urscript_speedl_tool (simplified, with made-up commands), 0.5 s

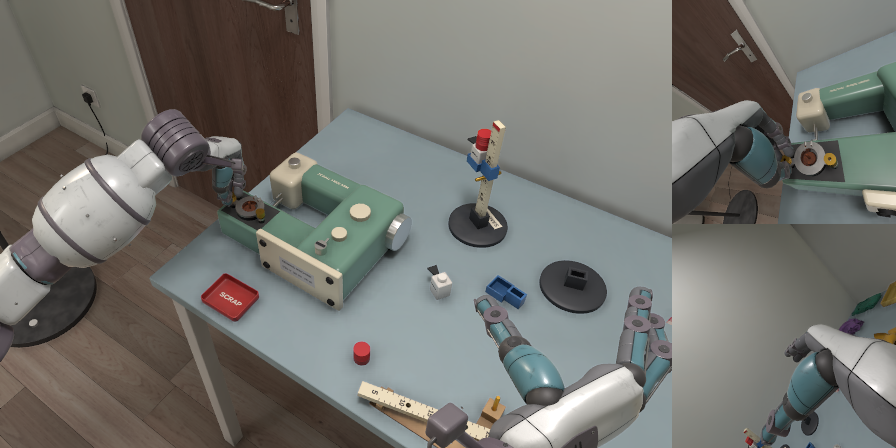R 210 481 338, 12 15 98, 99 -13 -10, 119, tips 21 -14 152, 30 130 154, 6 130 155. L -233 822 875, 1 100 2, -17 2 -99, 6, tips 18 -41 152, 34 -67 154, 9 -69 154. Base. Camera 931, -2 72 69, 100 2 0

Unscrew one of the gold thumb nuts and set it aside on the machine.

right: speedl(in_tool([0.000, 0.000, 0.000, 0.00, 0.00, 0.00]), a=5)
right: rq_move(0)
right: set_thumb([0.000, 0.000, 0.000])
right: set_index([0.000, 0.000, 0.000])
right: set_middle([0.000, 0.000, 0.000])
left: speedl(in_tool([-0.001, 0.002, -0.006, 0.00, 0.00, -0.09]), a=5)
left: rq_move(255)
left: set_thumb([0.004, -0.016, -0.008])
left: set_index([-0.001, 0.010, -0.003])
left: set_middle([-0.001, 0.011, -0.004])
set_base([0.000, 0.000, 0.000])
